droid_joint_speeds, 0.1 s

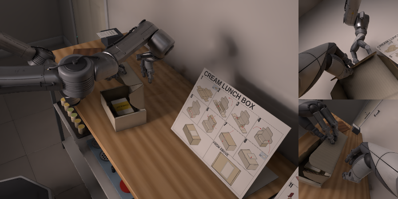R joints 82 30 -61 52 111 -74 -56, 778 -67 202, 0 0 -100, 1 100 0, 33, tips 15 26 134, 25 75 135, 6 76 135, -11 76 131. L joints 44 19 -69 95 -54 -81 92, 680 -17 214, 90 7 -43, -43 -3 -90, 1, tips 17 -39 134, 26 -56 136, 6 -57 136, -11 -55 132. Torso joints 729. Base. Camera 418 -1110 920, 26 75 -60, 94 -33 0

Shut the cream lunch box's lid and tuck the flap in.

[-0.01, -0.01, -0.02, 0.17, -0.05, 0.08, 0.17, 0.68, 0.000, 0.000, 0.000, 0.000, 0.000, 0.000, 0.000, 0.000, 0.000, 0.000, 0.000, 0.000, 0.00, 0.00, 0.01, 0.01, 0.00, 0.00, -0.01, 1.00, 0.000, 0.000, 0.000, 0.000, 0.000, 0.000, 0.000, 0.000, 0.000, 0.000, 0.000, 0.000, -0.005, 0.000, 0.000, 0.00]
